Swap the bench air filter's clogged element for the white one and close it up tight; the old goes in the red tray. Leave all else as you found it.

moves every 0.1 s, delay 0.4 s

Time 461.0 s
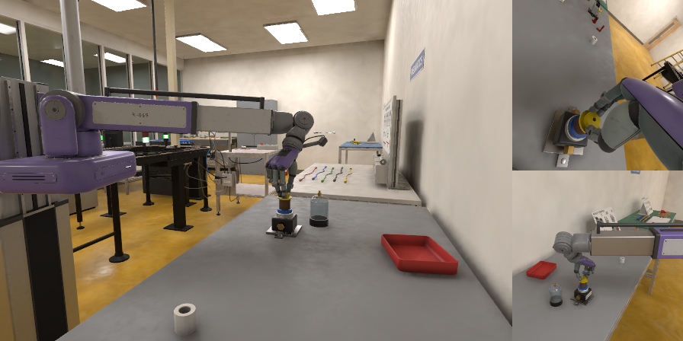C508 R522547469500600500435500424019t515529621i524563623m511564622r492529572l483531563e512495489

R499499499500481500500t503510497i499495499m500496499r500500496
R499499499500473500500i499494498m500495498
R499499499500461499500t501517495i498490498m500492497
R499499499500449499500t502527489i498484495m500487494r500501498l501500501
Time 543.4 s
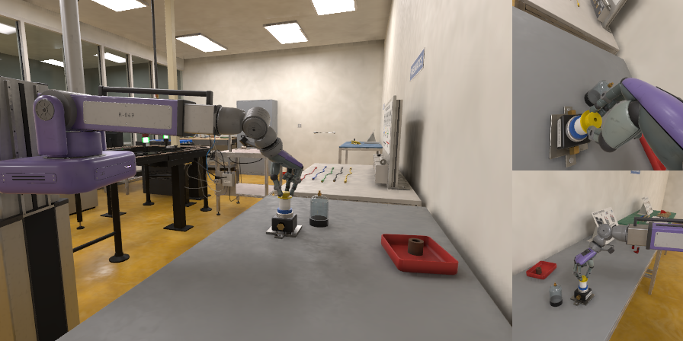C508 R522547468500600501593500537021t514530621i524564623m505568623r492528568l484530558e472495459

R500499500499560501500t506535482i497482494m499478490
R500499500499560501500t507539478i497480493m499476488
R499499500498560501500t508540477i497480493m499475487
R499499499499561501500
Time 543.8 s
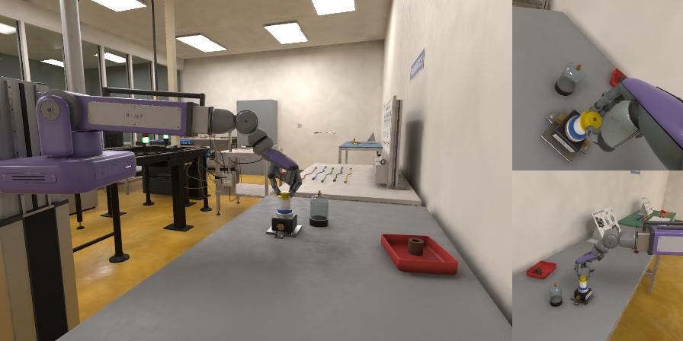C508 R522547468500600501592501461021t515529622i524564623m506567623r492528565l484531556e471494476

R499499498499562502500t504537479m505478489
R499499498500561502500t502535481i497481493
R499499499500560502500t500532484i497483494m506481491
R499498499500549502500t498527487i497485495m507483492
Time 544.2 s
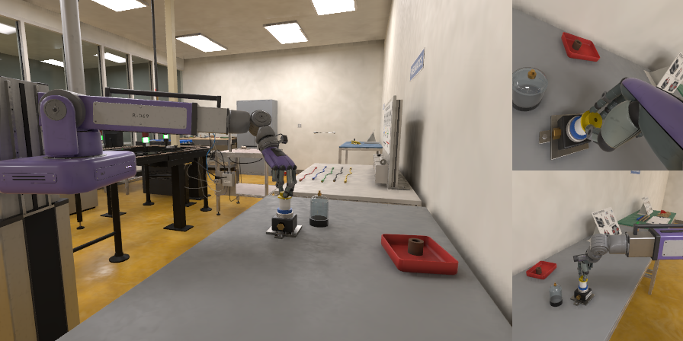C508 R522547469501600501535500406018t518531621i524564623m499565622r492529565l483531556e486495490

R499498499500534502500t497525489i498487496m507485493
R498499499501519501500t498522491i498488497m504485493
Rt501521492i498490497m501486494
Rt503520493i498491498m499484494
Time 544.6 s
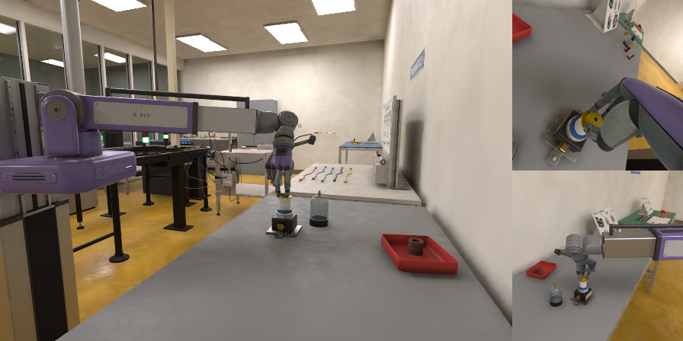C508 R522547469501600500455500411019t518531621i524564622m500565622r492529564l483531556e508495491

Rt505523491i498490497m499484493
Rt507532484i497485495m499479490
Rt504521492i498491497m500486495
Rt500504499i500499499m500498499r500500499l500500501
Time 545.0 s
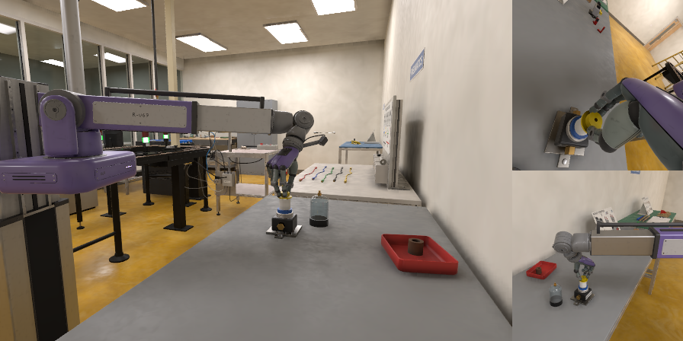C508 R522547468500600500435500424021t512530621i524563622m507568623r492529564l483531556e512495489

Rt499499500i500501500m500501500r500500501l501500500
Ri500501500r499500500l501500500
R498499500500497500500t500499500m500502500r500500499l501500500
R499499500500492500500t500499500i500501500r500500499l499500500
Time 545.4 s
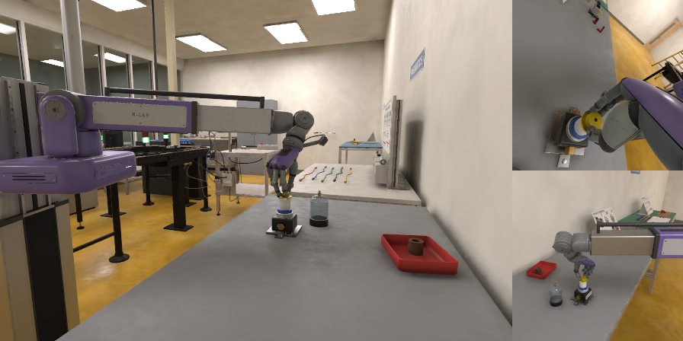C508 R522547468500600500436500424021t513530621i524563622m507568623r492529565l483531556e512495489

R499499500500482500500t500496500i500504500m500505500
R499499499500466500500t501493500i499508501r500500503l499500504
R498499499500452500500t502495501i499509501l500499507
R498498499500445500500i499505501r499501510l500500506
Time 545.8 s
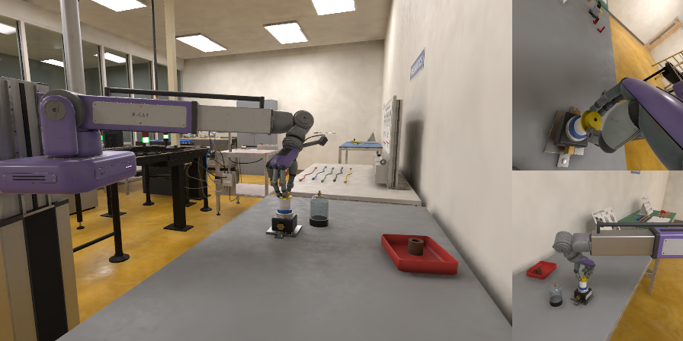C508 R522547468500600500438500422025t513527621i525565622m507569623r492529565l484531556e511495489

R498498499500443499500i500501500m499500500l500501509
R499499499500444499500l500501505
R499499499500444499500r500502505l500502507
R499499499500444499500r500501502l500501504
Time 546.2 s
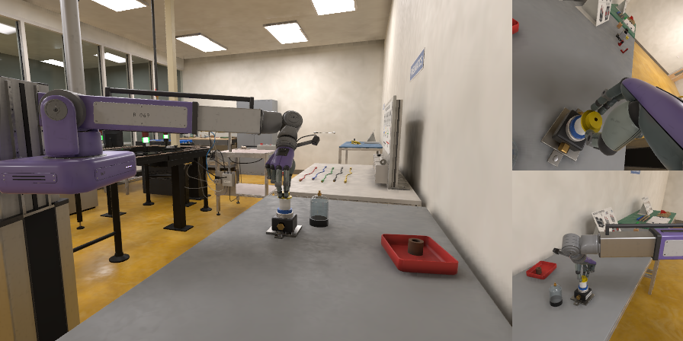C508 R522547469499600501483501402037t514522622i524574623m507573623r492529568l482530560e496495492

R498499499500444499500r500501502
R498499499500443499500l500500502
R499499498501443498500
R499499498501444498500
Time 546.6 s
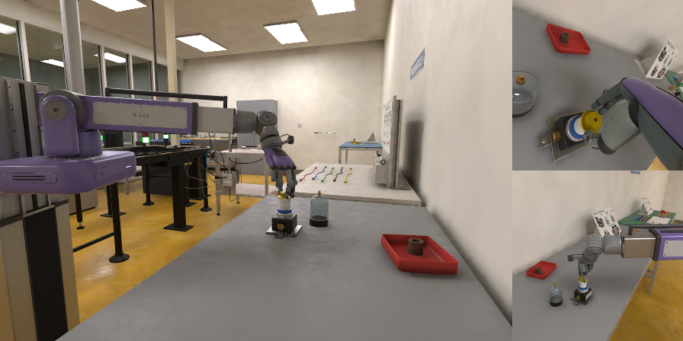C508 R522547469499600500556501417037t514522622i524573623m506573623r492531577l482532568e477494484

R500499498501444499500
R500498498501443499500
R500498498502443499500
R500498499502443500500
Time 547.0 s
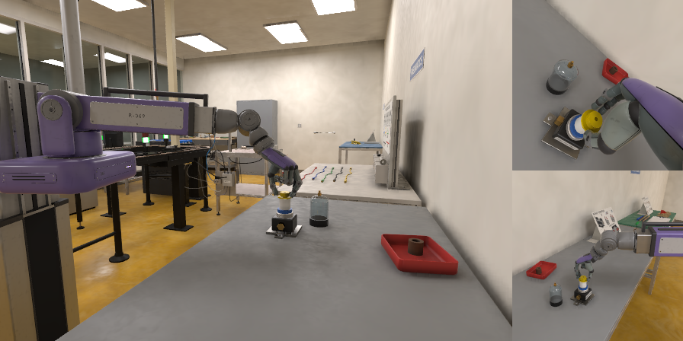C508 R522547469499600499598501480037t514522622i524573623m506573623r492531578l482532570e469495469

R500499499502444500500
R501499499502444500500
R500499499501444501500
R500499499501443501500
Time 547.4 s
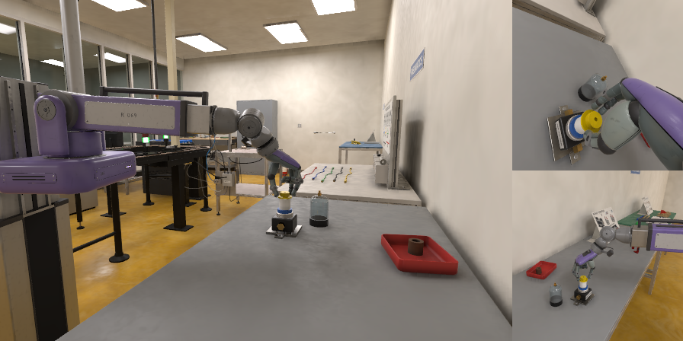C508 R522547469500600499584501554037t514522622i524573623m506573623r492531578l482532570e478494453

R500499499501443501500
R500499499501443501500
R500499500500448502500t501504500i500496500m500496500
R500498499500461502500t501506500i500494500m500494500
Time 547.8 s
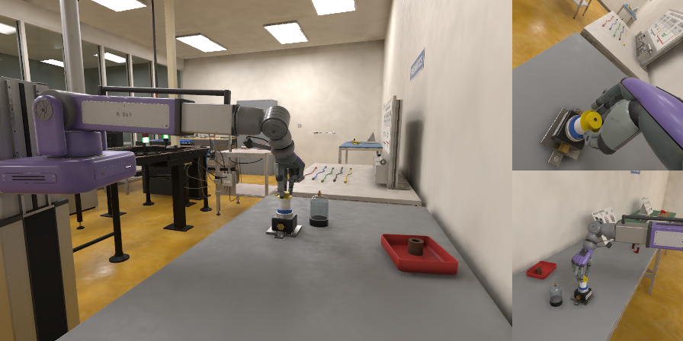C508 R522547469501600499523501597037t514522622i524573623m506573623r492531578l482532570e497495446

R499498500500474501500i500494500
R499498499500488501500t500505500i500494500m500494500
Rt500505500i500495500m500495500
Rt500508497i499496499m500496498r500500499
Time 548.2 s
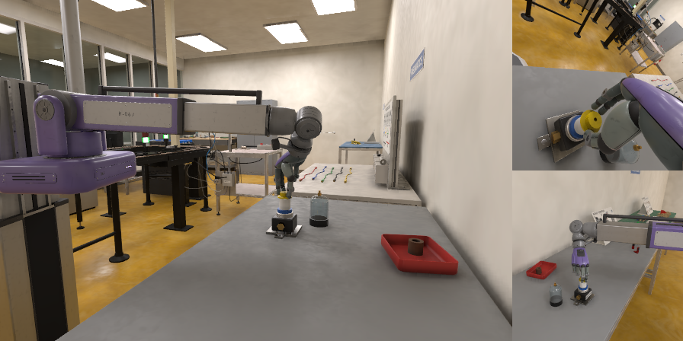C508 R522547469501600500452501588033t515523622i524572623m506572623r492531578l482532570e515495450

R499499499500505500500t502524490i498488496m500488494r500499496l501500498
R499500499500515500500t505537481i497481494m499480490l501499496
R499499499500528500500t506539479i497479493m499477489r500499496l502499496
R499499500500544500500t507541476i497478492m499475488r500499496l502499496
